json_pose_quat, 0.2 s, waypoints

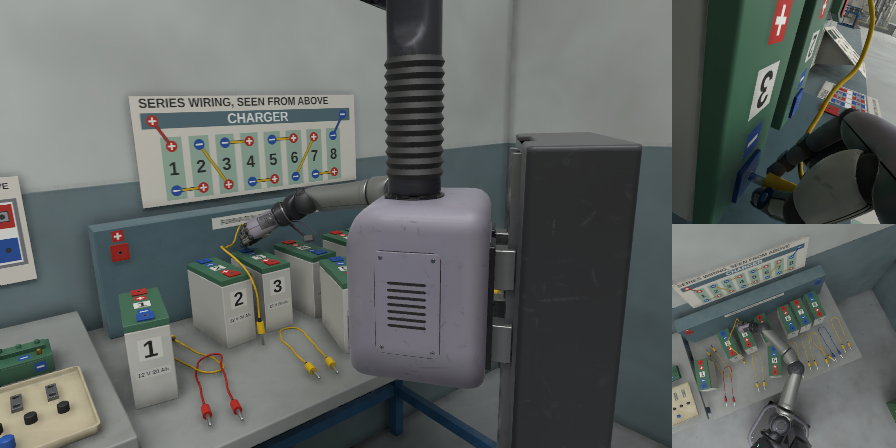R 571 -511 187, 73 -35 -59, 43 90 1, 4, tips 13 26 104, 13 49 105, 6 37 53, -8 37 46. Base. Camera -38 543 503, 31 -92 -22, -95 -31 -4
{"arm": {"position": [0.571, -0.511, 0.187], "rotation": [0.444, 0.200, 0.868, -0.099], "gripper": 0.004, "thumb": [0.013, 0.026, 0.104], "index": [0.013, 0.049, 0.105], "middle": [0.006, 0.037, 0.053], "ring": [-0.008, 0.037, 0.046]}, "base": [0.000, 0.000, 0.000]}

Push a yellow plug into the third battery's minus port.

{"arm": {"position": [0.571, -0.512, 0.189], "rotation": [0.419, 0.202, 0.880, -0.095], "gripper": 0.000, "thumb": [0.013, 0.025, 0.104], "index": [0.013, 0.050, 0.105], "middle": [0.006, 0.038, 0.053], "ring": [-0.008, 0.037, 0.047]}}
